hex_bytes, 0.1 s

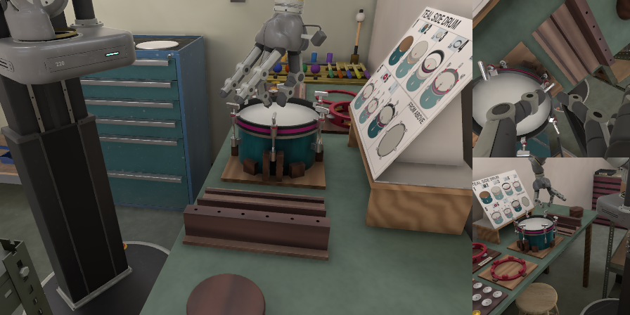R 83 249 754, -13 99 -9, -79 -16 -59, 19, tips 0 -22 176, 30 125 157, 0 20 178, -30 122 160. Base. Camera 468, -1 47 88, 100 2 0

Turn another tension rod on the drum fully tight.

7F67FD7F27FF85C5CEE04800800800800800800800800800800800800800800800
